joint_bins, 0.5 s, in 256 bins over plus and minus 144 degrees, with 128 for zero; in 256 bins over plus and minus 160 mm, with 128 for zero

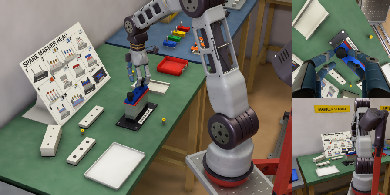R joints 74 19 109 0 53 -167, 427 -478 144, -1 1 -100, -5 100 1, 32, tips 18 -24 146, 18 24 147, -18 23 147, -18 -23 146. Torso joints 378. Base. Camera 1003 909 1078, -33 -76 -56, -91 41 0

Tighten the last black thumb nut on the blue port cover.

128 128 128 128 128 130 47 128 131 128 128 125 128 128 124 128 128 131 128 128 128 128 128
